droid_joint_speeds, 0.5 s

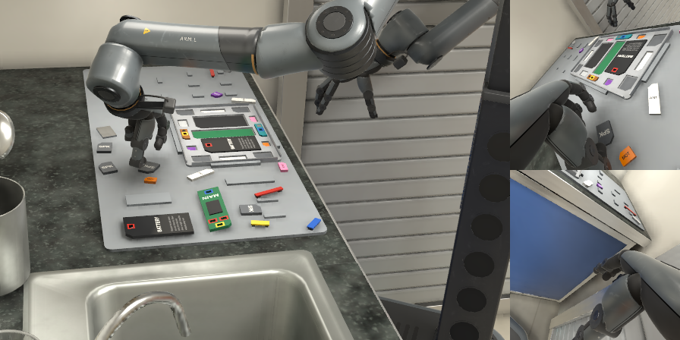R joints -40 35 -45 111 -45 -34 65, 231 -139 767, 0 0 -100, 98 17 0, 96, tips 17 -13 122, 29 106 123, 6 107 125, -18 107 121. L joints 9 48 -11 80 87 -79 -86, 473 383 848, 0 -1 -100, -13 99 -1, 31, tips 17 -14 109, 27 -79 110, 6 -44 75, -13 -40 67. Torso joints 781. Camera -101 1579 1546, 26 -84 -48, -94 -32 5

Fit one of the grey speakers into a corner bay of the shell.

[0.01, 0.00, 0.00, 0.00, 0.01, -0.01, 0.00, 0.00, 0.000, 0.000, 0.000, 0.000, 0.000, 0.000, 0.000, 0.000, 0.000, 0.000, 0.000, 0.000, 0.03, -0.03, -0.02, -0.08, -0.01, 0.01, -0.05, 0.71, 0.000, -0.006, -0.002, 0.000, 0.006, -0.002, 0.000, 0.000, 0.000, 0.000, 0.000, 0.000, 0.000]
